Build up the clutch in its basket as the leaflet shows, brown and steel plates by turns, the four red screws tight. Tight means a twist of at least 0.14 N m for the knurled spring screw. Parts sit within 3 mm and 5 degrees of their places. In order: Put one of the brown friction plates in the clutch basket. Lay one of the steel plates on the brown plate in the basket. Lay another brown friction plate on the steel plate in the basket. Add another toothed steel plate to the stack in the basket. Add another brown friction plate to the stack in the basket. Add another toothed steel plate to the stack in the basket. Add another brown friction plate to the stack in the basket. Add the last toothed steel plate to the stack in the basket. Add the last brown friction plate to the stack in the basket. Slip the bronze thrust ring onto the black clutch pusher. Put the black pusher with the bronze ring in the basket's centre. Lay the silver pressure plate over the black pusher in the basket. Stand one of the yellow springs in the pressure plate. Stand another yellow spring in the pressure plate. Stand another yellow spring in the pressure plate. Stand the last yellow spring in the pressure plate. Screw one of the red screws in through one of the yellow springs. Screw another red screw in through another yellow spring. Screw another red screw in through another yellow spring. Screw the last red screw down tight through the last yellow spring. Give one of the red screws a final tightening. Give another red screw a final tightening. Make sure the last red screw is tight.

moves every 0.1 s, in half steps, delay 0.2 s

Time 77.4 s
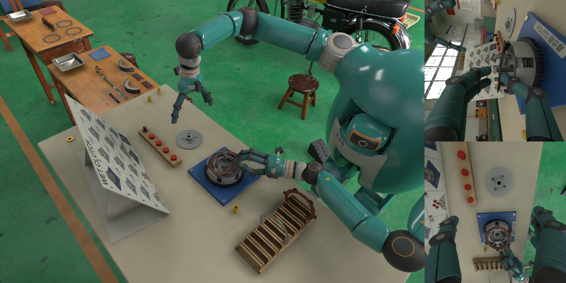C546 R485660442500600501575500566126t500425646i512574647m488574647e530611501 L525687406406516531516599497016t500518645i512486647m488485646e616667324

L536484455505484476500t500497500e505460466
L527474430508470451500t500496500e486424461
L522470416510462437500e477404462
L522470413511460432500e477398470
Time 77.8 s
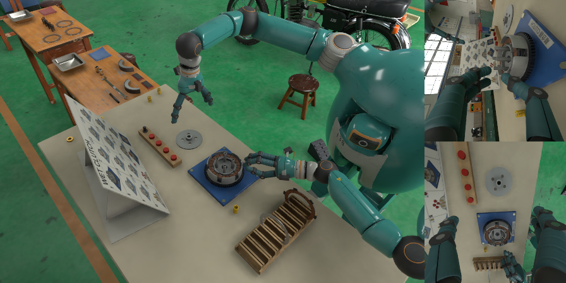C546 R485659442500600501575500566126t500425646i512574647m488574647e530610501 L532685399407526525527596501016t500518646i512485647m488485646e618664319

L523468410510458430500e485408476
L523468408510458430500e491420482
L522466406511458429500
L522466403512456426500
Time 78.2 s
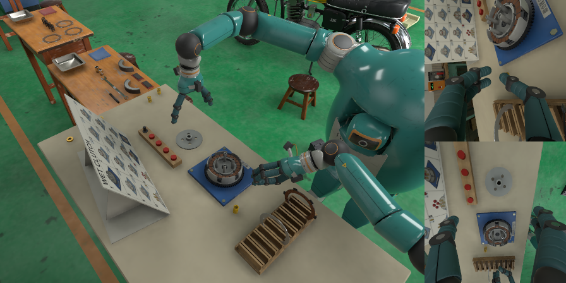C546 R485659442500600501575500566126t500425646i512574647m488574647e530610500 L538679380426567504566572523014t500516646i512485647m488485647e615644312

L521462402512454426500
L521466404511456429500
L516478425514462439500
L511498454514470455500
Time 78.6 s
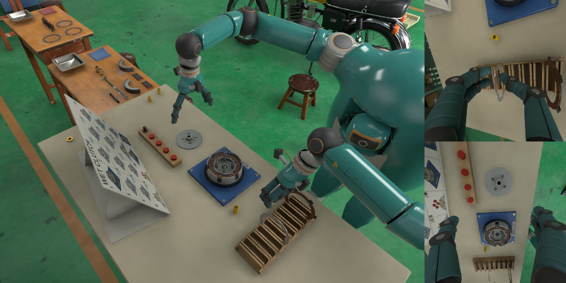C546 R485659442500600501575500566126t500425646i512574647m488574647e530611500 L544672360469595495581528552014t500516646i512485647m488485647e614630310

L504510479510480473500
L500508493504492489500
hold
hold
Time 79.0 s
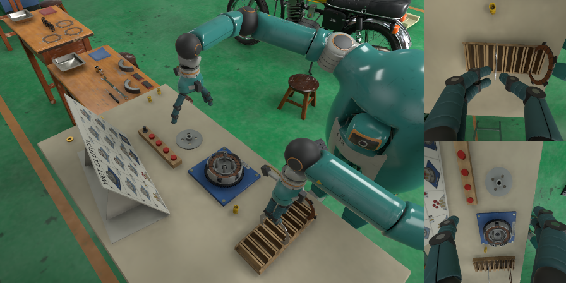C546 R485660442500600501575500566126t500425646i512574647m488574647e530611500 L547672351498600502574500568014t500516646i512485647m488485647e611627312

hold
hold
L500518500
L497536500
L497544500
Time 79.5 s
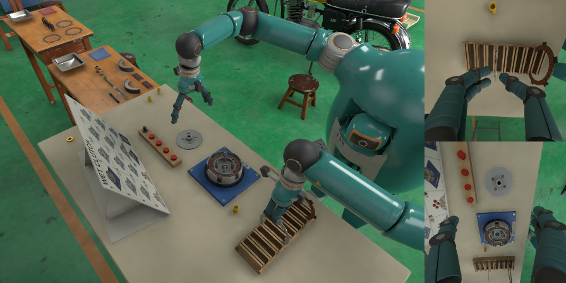C546 R485659442500600501575500566126t500425646i512574647m488574647e530611501 L547672351498600502574500568014t500516646i512485647m488485647e611627313

L500538500
L500522500
L500508500
hold
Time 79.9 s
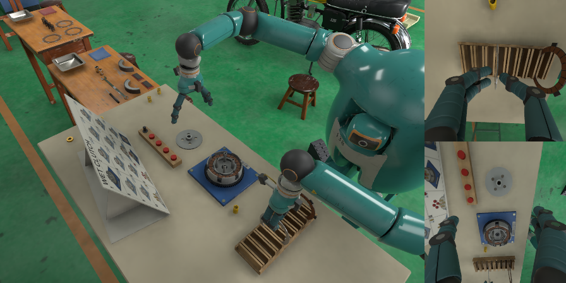C546 R485660442500600501575500566126t500425646i512574647m488574647e530611501 L547681351498600502574500568014t500516646i512485647m488485647e611632313

L500500500502500499500
L500500500
hold
Lt500495500i500504500m500504500
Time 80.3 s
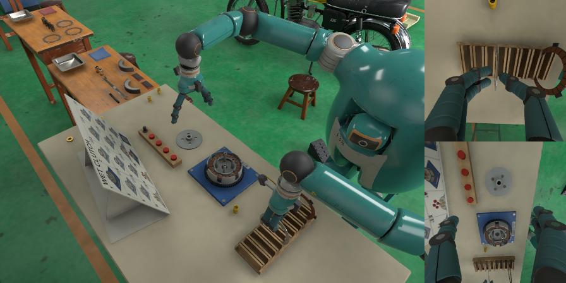C546 R485659442500600501575500566126t500425646i512574647m488574647e530610501 L547681351498600502574500568014t500516646i512485647m488485647e611632313

Lt500494500i500505500m500505500
Li500505500
Lt500494500i500505500m500505500
Lt500494500i500505500m500505500
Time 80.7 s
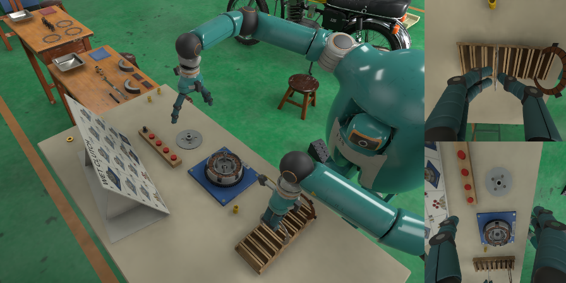C546 R485659442500600501575500566126t500425646i512574647m488574647e530611501 L547681351498600502574499568006t500511646i512489647m488488647e611632313

Li500505500m500505500
Lt500498499i500501499m500501499
Lt500488493i500509495m500509495
Lt500478486i500517491m500517491
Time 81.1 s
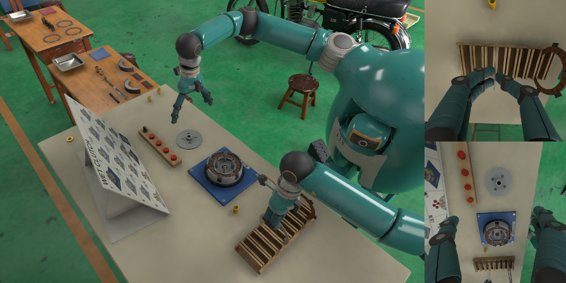C546 R485659442500600501575500566126t500425646i512574647m488574647e530611501 L547681351498600502574500568000t500508647i512492647m488492647e611632313

Lt500471481i500523488m500522488
L500496500t500473482
L500478500i500522488
L500456500498500501500
L500430503493508508500
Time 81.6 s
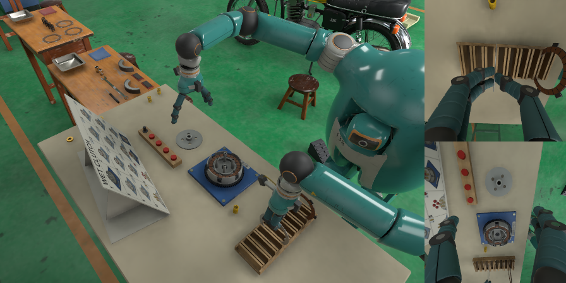C546 R485660442500600501575500566126t500425646i512574647m488574647e530611500 L547681351498600502574500568000t500505645i512493646m488493646e611632313

L499414508488516517500e504446495
L494422522482528533500
L488444541479538546500
L481478564482540553500
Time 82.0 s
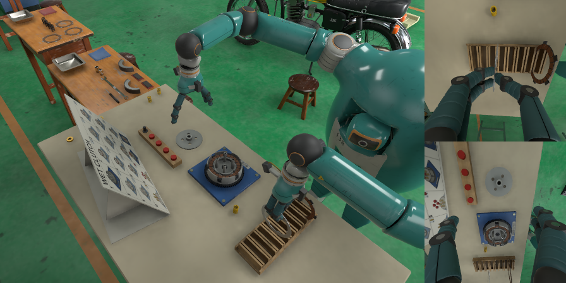C546 R485659442500600501575500566126t500425646i512574647m488574647e530610501 L546667352492600498577508563000t500505644i512493646m488493646e611625312

L471504582486540555500
L469524591491540554500
L467532595494538555500
L468536597495538554500
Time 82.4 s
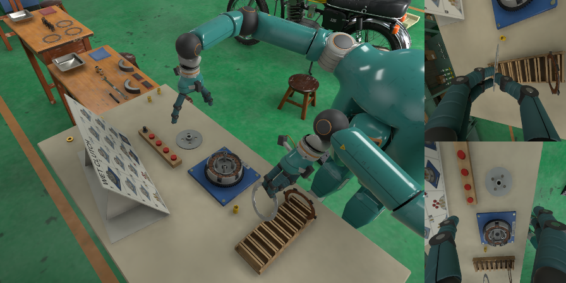C546 R485660442500600501575500566126t500425646i512574647m488574647e530610500 L541661364455589491581545537000t500505644i512493646m488493646e612623311

L468536597495538554500e488566521
L465534596494538555500e489572526
L464536595495538556500e494582529
L466540588495536554500e503588530
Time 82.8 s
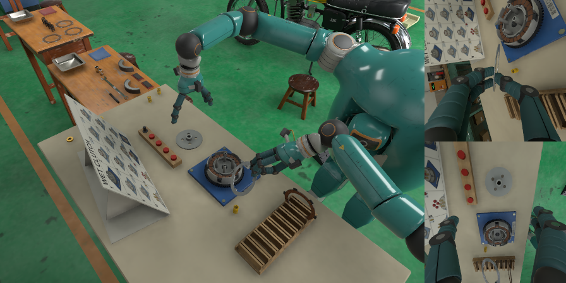C546 R485659442500600501575500566126t500425646i512574647m488574647e530610500 L533668385423564504564576512000t500505644i512493646m488493646e609636315

L471540577496534551500e514590529
L480542550500528540500t500475484m500522488e528582517
L491542522503520528500e536568505
L498530504502512516500e526542498
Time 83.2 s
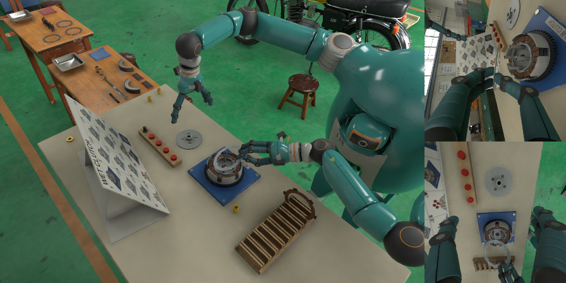C546 R485659442500600501575500566126t500425646i512574647m488574647e530610501 L525674404408531524531595495000t500505644i512493646m488493646e609653322

L499512498
hold
hold
hold
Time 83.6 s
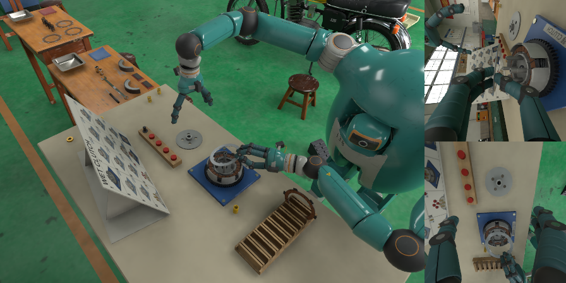C546 R485660442500600501575499566126t500425646i512574647m488574647e530611500 L524680407408519534517598494000t500505644i512493646m488493646e614663323

hold
L499514498503496500500
L499528498504494502500
L502534499502496503500
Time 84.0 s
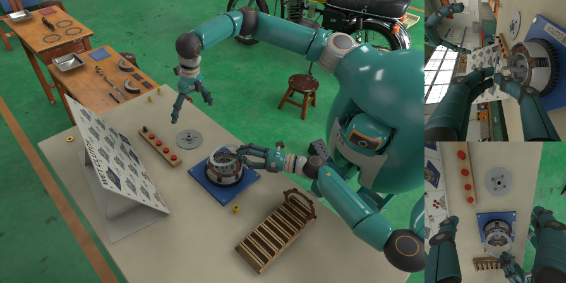C546 R485659442500600501575500566126t500425646i512574647m488574647e530611501 L524680407408518534517598494000t500505644i512493646m488493646e614662322

L503528500502498503500
L500524500501498502500
L500520500
L500512500
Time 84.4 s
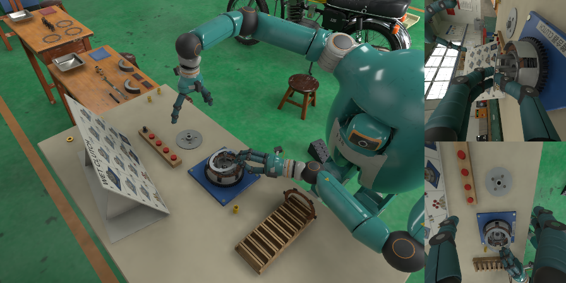C546 R485659442500600501575500566126t500425646i512574647m488574647e530611501 L524687406406516531516599497000t500505644i512493646m488493646e617670325

L500506500
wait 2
Lt500487493i500512494m500512494
L500498500t500501500i500501500m500501500
L500496500t500502500i500499500m500499500
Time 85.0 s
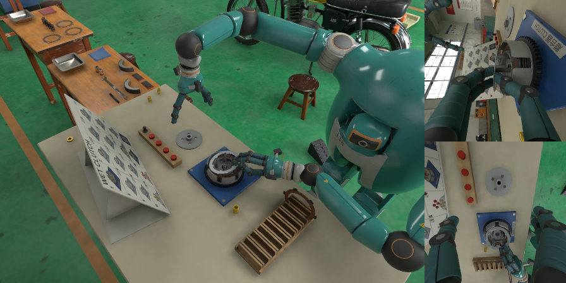C546 R485659442500600501575500566126t500425646i512574647m488574647e530611501 L524689406406516531516599496000t500505644i512493646m488493646e618672326

Lt500502500i500497500m500497500
L497498500t500503500i500496500m500496500e494490499
L497496500t500507500i500494500m500494500e494490499
L500494500t500509500
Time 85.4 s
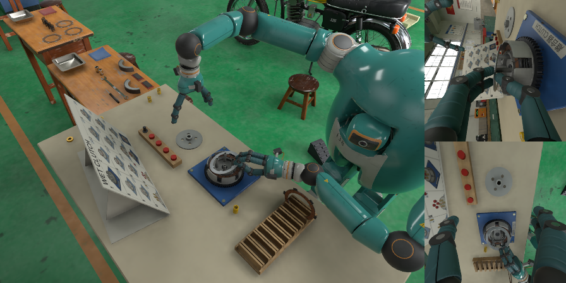C546 R485659442500600501575500566126t500425646i512574647m488574647e530611501 L524689406406516531516599496000t500508645i512491647m488491646e618672326

L503496500t500509500m500497500
L508498497t500508501
L514498495t500507501
L527496490t500505501
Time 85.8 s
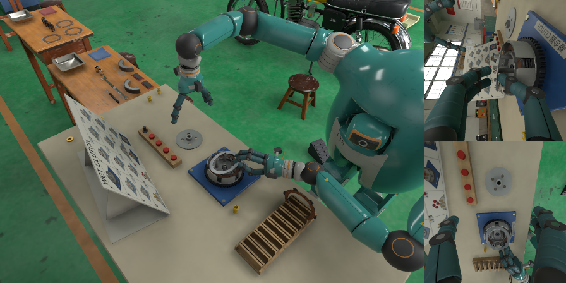C546 R485660442500600501575500566126t500425646i512574647m488574647e530611500 L524688407406516531516599496012t500514644i512486647m488485646e617670325

L541492484502496496500t500502501
L552480469505484474500t500497500e503468470
L557468452509468448500t500496500e478440471
L562462443511460432500t500496500e464426479
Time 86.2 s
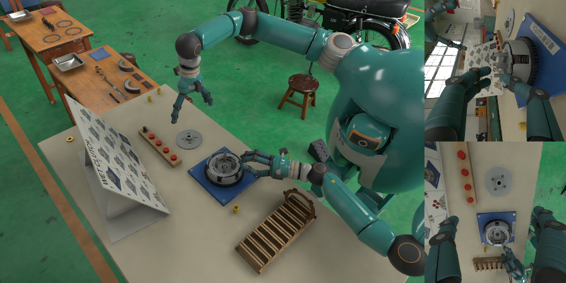C546 R485660442500600501575500566126t500425646i512574647m488574647e530611501 L530687404406517530517598497019t500521645i512485647m488485646e621670322

L567464439512456426500e460428490
L570462437512454423500e460430497
L569460435511454422500e467438502
L568460437511454422500e474442502
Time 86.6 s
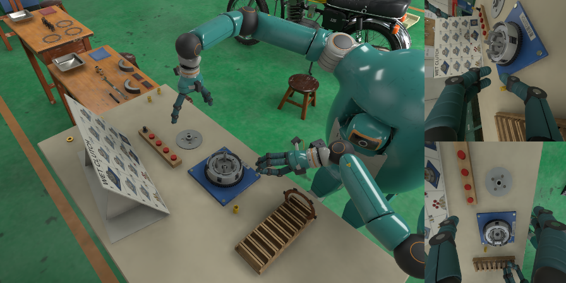C546 R485660442500600501575500566126t500425646i512574647m488574647e530611501 L543680393417555510556582515015t500517645i512485647m488485646e615657317

L565462436512454423500e480420490
L563464438512456426500e494394475
L555468444511458432500e507388470
L537486462513466448500e512422479
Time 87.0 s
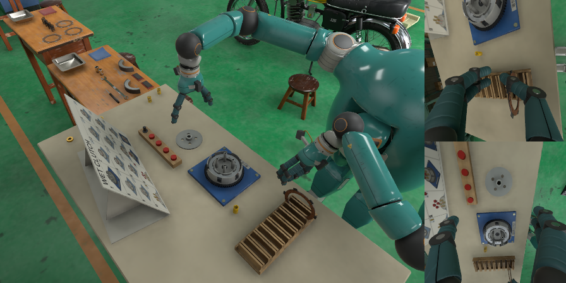C546 R485659442500600501575500566126t500425646i512574647m488574647e530610500 L559673380458591497581539545014t500516646i512485647m488485646e610643316

L517508480514476465500e509474488
L504510492508486481500
L500502497
hold
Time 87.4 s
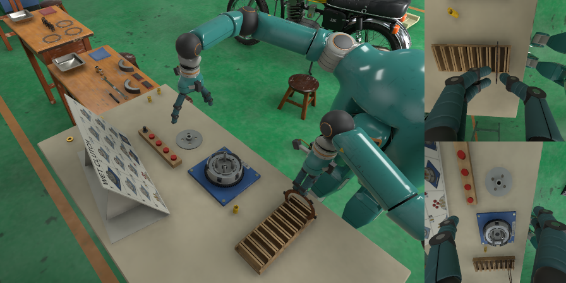C546 R485660442500600501575499566126t500425646i512574647m488574647e530611500 L569671372496600501575502566014t500516646i512485647m488485646e612628311

hold
hold
hold
L501520502
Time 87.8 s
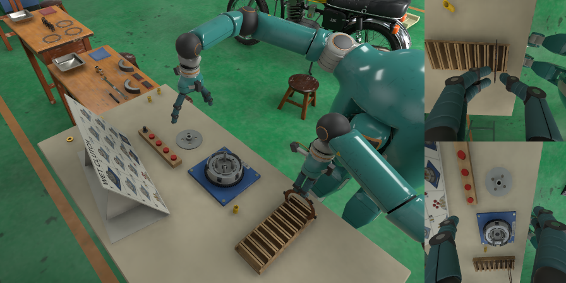C546 R485659442500600501575500566126t500425646i512574647m488574647e530611501 L569671371499600502574499567014t500516646i512485647m488485646e612628311

L501538502
L503544500501500502500
L501538502
L503524500
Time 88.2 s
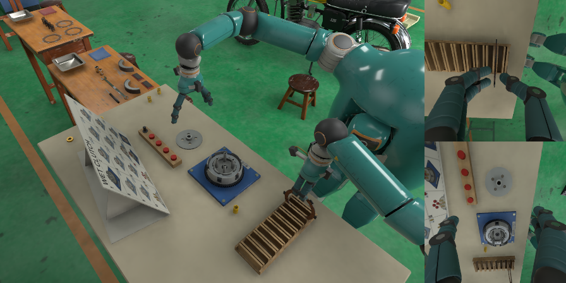C546 R485660442500600501575500566126t500425646i512574647m488574647e530611501 L569676371499600502574499568014t500516646i512485647m488485646e612630311

hold
L500500500
hold
Lt500496500i500504500m500504500
Lt500495500i500505500
Lt500495500i500505500m500505500
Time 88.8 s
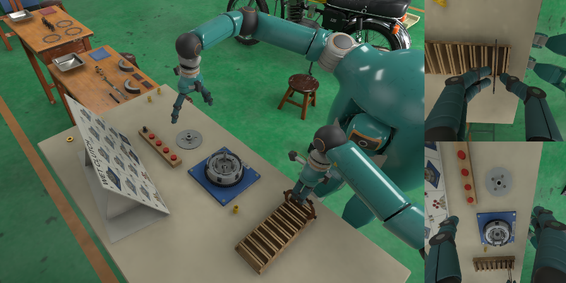C546 R485659442500600501575500566126t500425646i512574647m488574647e530611501 L569680371498600502574500568014t500516646i512485647m488485646e613633311

Lt500495500i500505500m500505500
Lt500495500i500505500m500505500
Lt500495500i500505500m500505500
Lt500499500i500503500m500503500
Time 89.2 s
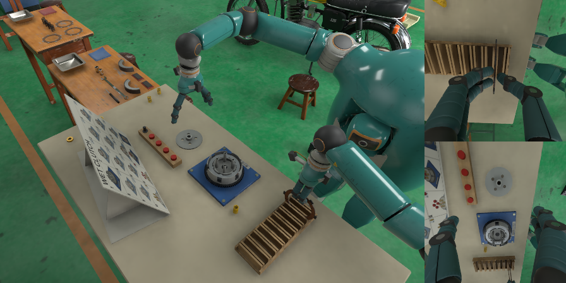C546 R485659442500600501575500566126t500425646i512574647m488574647e530611501 L569680372498600503574500568004t500511646i512490647m488490647e613633311

Lt500489494i500509496m500508496
Lt500478487i500517491m500516491
Lt500471481i500522487m500522488
L500496500m500521488
L500480500i500522487m500522488
L500460500498502501500i500522488
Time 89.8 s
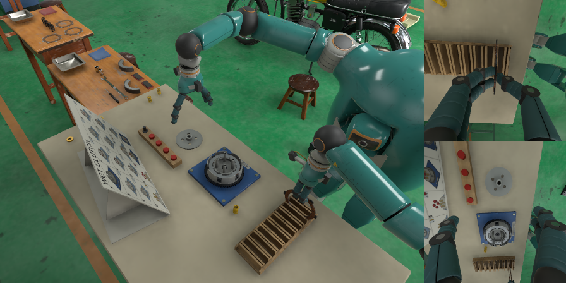C546 R485660442500600501575500566126t500425646i512574647m488574647e530611501 L569680371498600503574500568000t500507645i512493646m488493646e613633311

L498434501495506506500
L495416504489514516500e494418502
L487420512483526530500e495412506
L475440524478536544500e491440512
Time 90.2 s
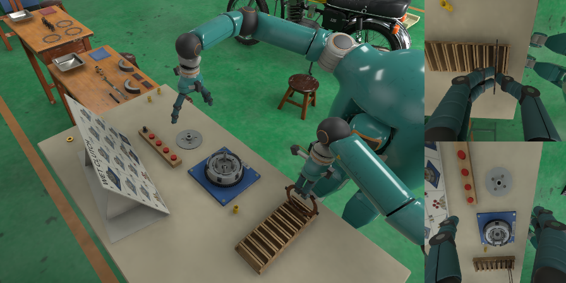C546 R485659442500600501575500566126t500425646i512574647m488574647e530611501 L569672372496600501575502566000t500507645i512493646m488493646e612629311

L457474540480542553500e483480518
L440504553486542555500e479510518
L431522562491540554500e477536520
L430532563494538555500e479560518
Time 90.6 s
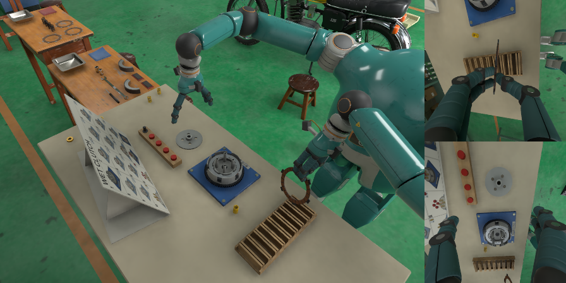C546 R485660442500600501575500566126t500425646i512574647m488574647e530611500 L563660376466594491583535544000t500507644i512493646m488493646e610616313

L428534564494538555500e485568516
L427536563494538555500e491570514
L424536562495538556500e495570514
L426540561495538556500e500576513
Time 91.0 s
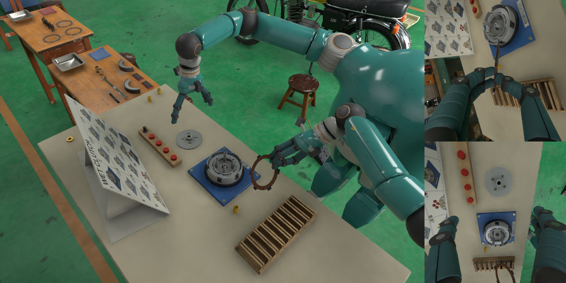C546 R485660442500600501575499566126t500425646i512574647m488574647e530611500 L547665389431572500571568518000t500507644i512493646m488493646e605626318

L430540557495538554500e508582514
L439540548496536551500e517582512
L462544529500528540500e525578504
L485544514503520528500e530570497
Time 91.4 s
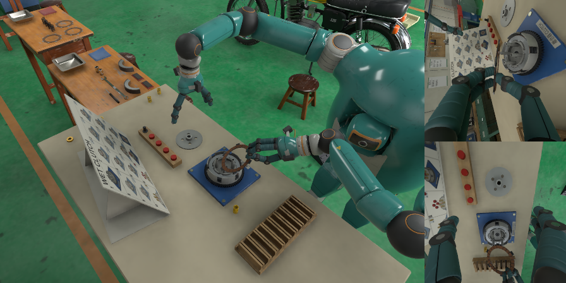C546 R485659442500600501575500566126t500425646i512574647m488574647e530611501 L530672402410540519541591498000t500507644i512493646m488493646e605641321

L497530502504512515500
L499512498
hold
hold
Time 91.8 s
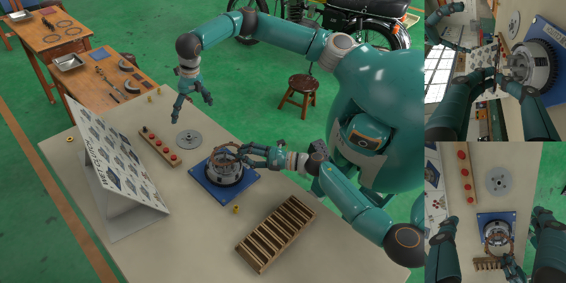C546 R485660442500600501575500566126t500425646i512574647m488574647e530611501 L525679407408520533519598494000t500507644i512493646m488493646e610654321

hold
hold
hold
L497516500501498502500
L497530500502496503500
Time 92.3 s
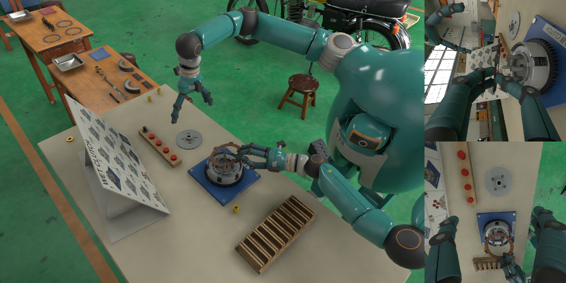C546 R485659442500600501575500566126t500425646i512574647m488574647e530611501 L525679407408520533519598494000t500507644i512493646m488493646e610655321

L498536501502496503500
L498530501t500474484i500523487
L500528500e506518508
L500524500e504512505
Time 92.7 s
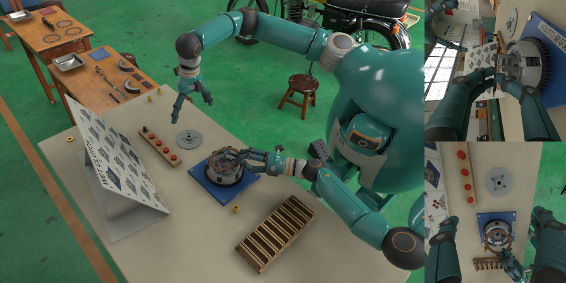C546 R485660442500600501575500566126t500425646i512574647m488574647e530611500 L524685406407518531517598495000t500507644i512493646m488493646e612661323

L501514502e502508503
Le501504502
hold
hold
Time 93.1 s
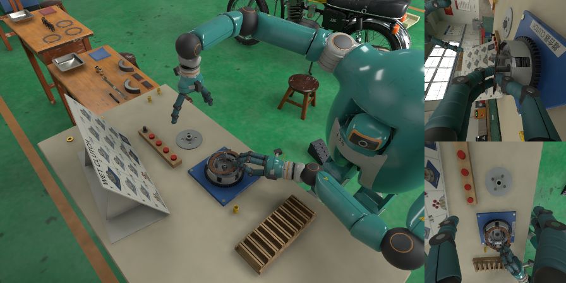C546 R485659442500600501575500566126t500425646i512574647m488574647e530611500 L524689406407518531517598495000t500507644i512493646m488493646e613664324

R507486500 Lt500480489i500518491m500517491
R519474498 L499498498t500493497i500506498m500506498
R544486495 Lt500501500i500499500m500499500
R564508495 L497496500t500502500i500498500m500498500
R562518496 L498496501t500503499i500497499m500497499
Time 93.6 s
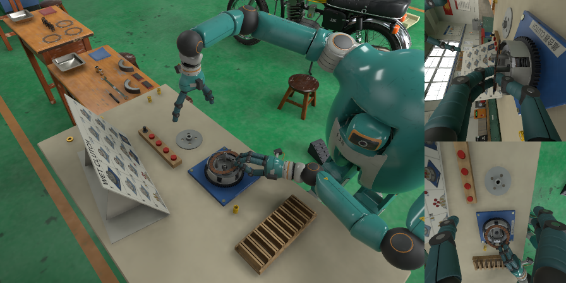C546 R487657442500600501575500566126t500425646i512574647m488574647e530609501 L524689406407518531518598495000t500507645i512493647m488493646e613663324

R548514497499500498500 L498496501t500504499i500497499m500497499
R525508496 L500494500t500514500i500488499m500488500
R509502498 L502494499t500526501i500480501m500481501
L506494498t500536500i500474501m500474501
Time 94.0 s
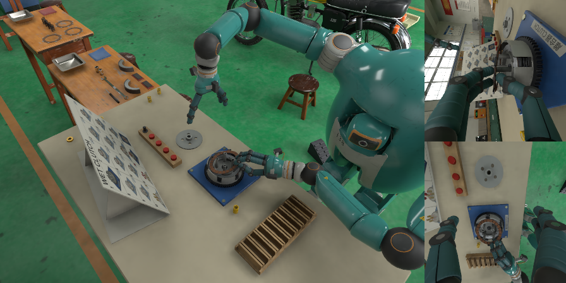C546 R499659441500600501575500566126t500425646i512574647m488574647e533609507 L524688406407518531517598495003t500510644i512490646m488490646e613663324

L514498495t500545497i500472500m500472500
L527504490t500553494i500472500m500471500
L540506483499502496500t500556491i500471499m500471499e521492472
L538494471490522483500t500565485i500471500m500472500e511422442
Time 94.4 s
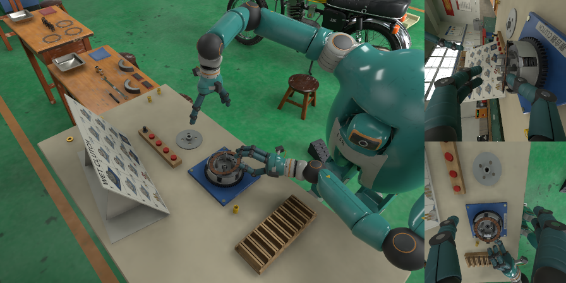C546 R500659441500600500575500566126t500425646i512574647m488574647e533609507 L525685406407517532516599495049t500531644i512465647m488465647e613662323

L524460462479546476500t500533493i500479499m500479499e503344425
L526450451473556470500t500497505i500487499
L538464441471554472500t500482511m500495499
L542474433471552474500t500484509m500498500
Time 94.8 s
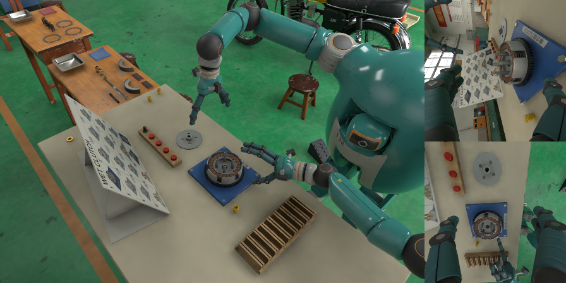C546 R500659441500600500575500566126t500425646i512574647m488574647e533609507 L533682401415529544525596485126t500594633i512431647m488431647e615646312

L541476429471552474500
L542474426470554473500t500497502
L543474425467554472500e503356558
L550472420461560474500
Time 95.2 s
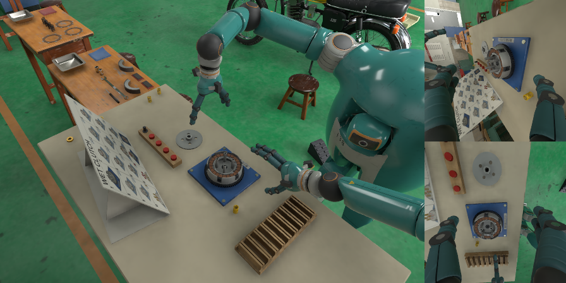C546 R500659441500600500575500566126t500425646i512574647m488574647e533609507 L542675390444553564529585455126t500576644i512426646m488426646e619606308

L558470411454568479500
L561466409448572491500e516440531
L564468412448572504500e536464498
R500500500 L565468411448572511500e548474484
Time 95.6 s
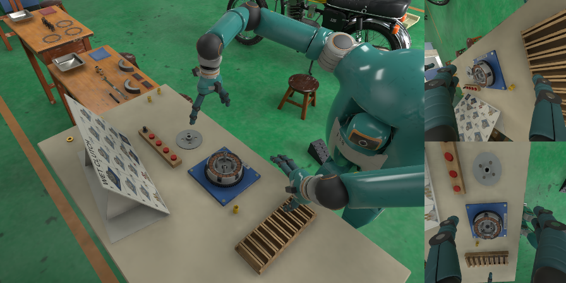C546 R500659441500600500575500566126t500425646i512574647m488574647e533609507 L554670374483576562515564425126t500576645i512426646m488426647e621581319

L567472412447572512500e553470488
L562466416448572514500e558472487
L561474424451568512500e558480484
L549478436460556510500e553492480
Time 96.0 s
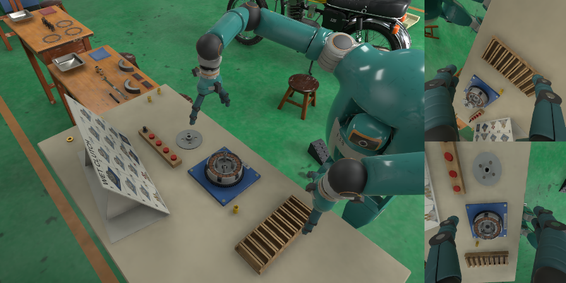C546 R500659441500600500575500566126t500425646i512574647m488574647e533609507 L568664354501595532467531411126t500576645i512426646m488426647e630574317

L537482452470540507500e542498483
L521492474484522502500
hold
hold
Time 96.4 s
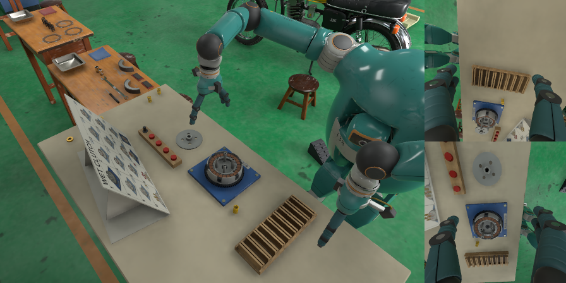C546 R500659441500600500575500566126t500425646i512574647m488574647e533609507 L579660340500600503432502426126t500576645i512426646m488426647e642572313

hold
hold
B500499501
B500496503
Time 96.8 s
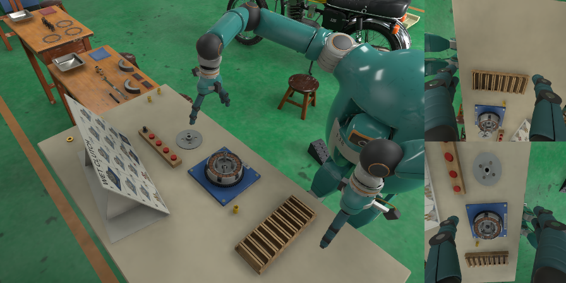C546 R500659441500600500575500566126t500425646i512574647m488574647e533609507 L580659339500600500430500429126t500576645i512426646m488426647e643572313

B500493505
B499491506
B499489508
B500486510
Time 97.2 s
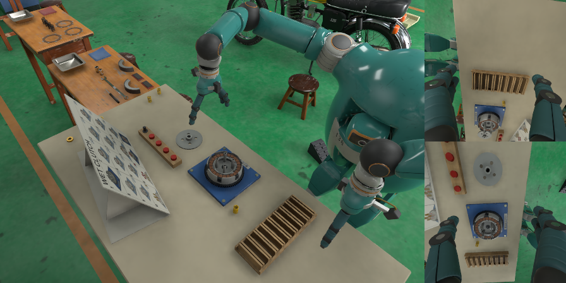C546 R499659441500600500575500567126t500425646i512574647m488574647e532609507 L580659340500600500431500428126t500576645i512426646m488426647e643572314

B500484512
L497500500 B499481514
B499479516
B499477518
